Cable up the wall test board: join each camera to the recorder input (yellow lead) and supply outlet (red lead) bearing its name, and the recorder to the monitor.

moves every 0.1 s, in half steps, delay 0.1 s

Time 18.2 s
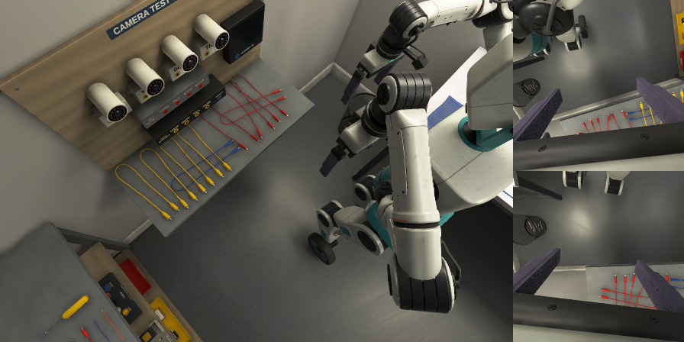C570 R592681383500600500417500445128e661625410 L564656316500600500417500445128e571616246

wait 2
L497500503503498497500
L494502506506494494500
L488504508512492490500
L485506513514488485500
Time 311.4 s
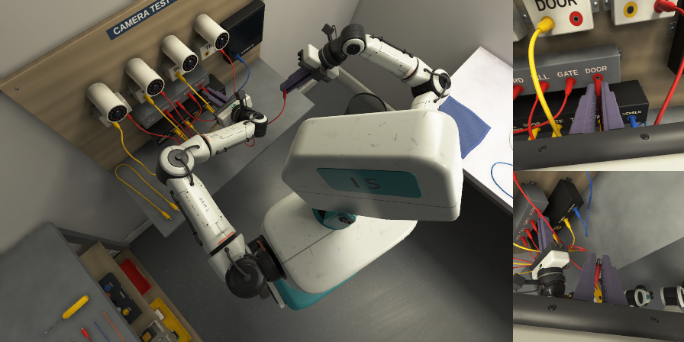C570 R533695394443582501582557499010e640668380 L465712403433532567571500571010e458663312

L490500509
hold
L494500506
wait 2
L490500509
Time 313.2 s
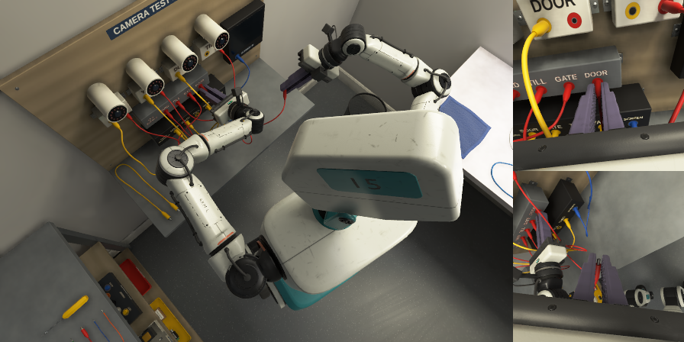C570 R533695394443582501582557499010e640668380 L463712405433532567571500570010e457663312

L501498498
hold
hold
L503498497501500502514
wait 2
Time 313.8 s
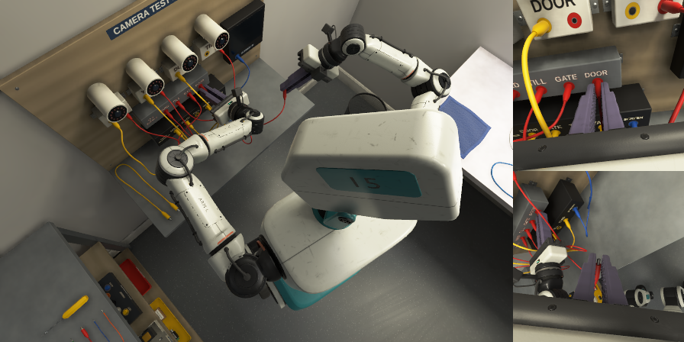C570 R533695394443582501582557499010e640668380 L463712405433531567571500570010e457663311

hold
hold
hold
L506498494
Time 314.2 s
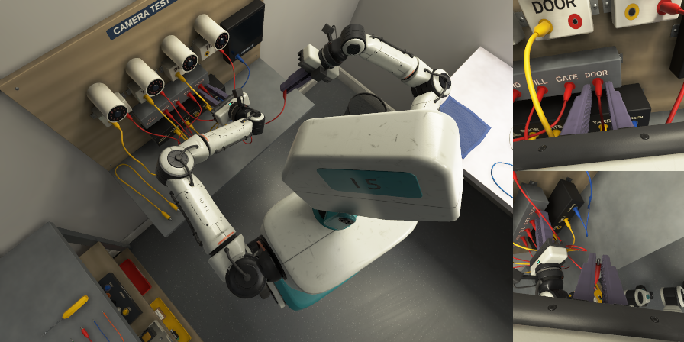C570 R533695394443582501582557499010e640668380 L463712405433531567571500570024e457663312

L519488480e502486499
L534474467500504500500e498474494
Re502496499 L543460457500510500500
L546442459500518500504
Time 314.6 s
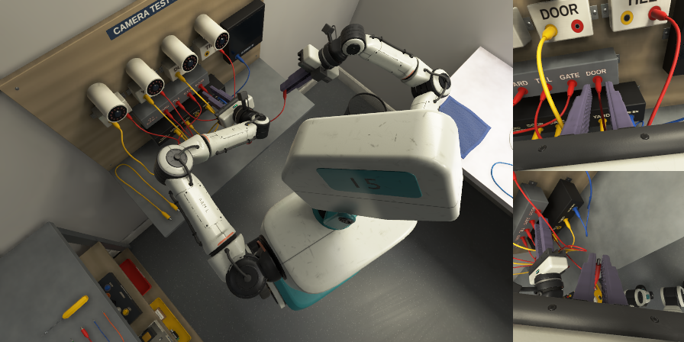C570 R533695394443582501582557499010e640668380 L467709401434531568572500569024e457660311

L548420466499524498500
L554410477498530499500
L564408489498534501500
L581428492498536501500
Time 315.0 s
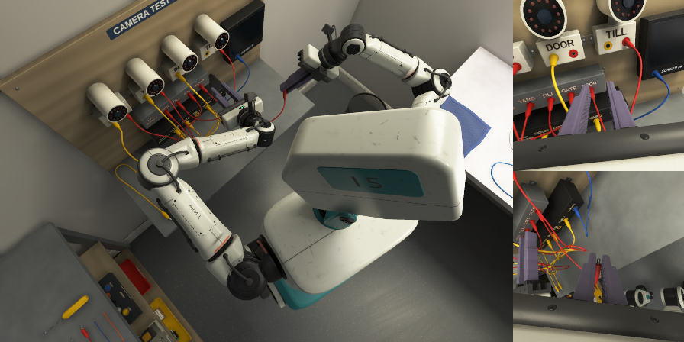C570 R533695394443582501582557499010e640667380 L480691393450532580585500553028e452649304

L601454490498536499500
L614478488498534499500
L619492486500532500500
L619498484500532500500
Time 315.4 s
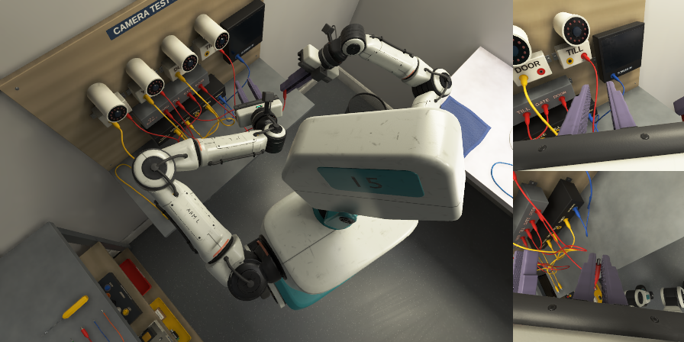C570 R533695394443582501582557499010e640667380 L502682390473534590596500529028e452642301

L619498478498534499500
L612500476498532499500
L599506476500528500500
L571520486500520500500
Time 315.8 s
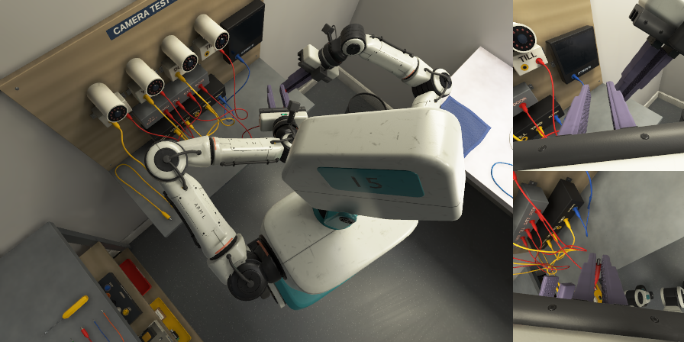C570 R533695394443582501582557499010e640667380 L527682385494534594600500506028e459641306

L535532504499510498500
L508530512499504498500
L499516509
hold
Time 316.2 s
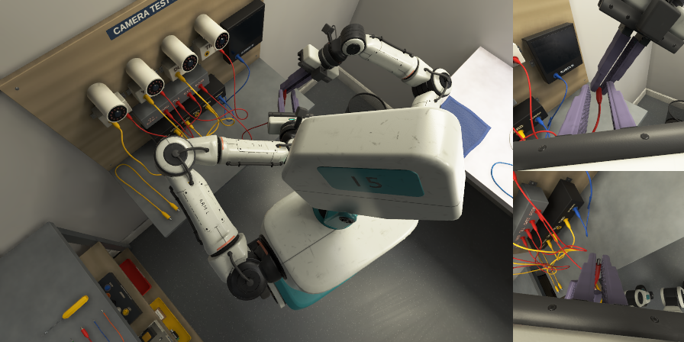C570 R533695394443582501582557499010e640667380 L534688386501535594600500499028e462644310

hold
hold
L499512504498502501500
L499524509
L497526511
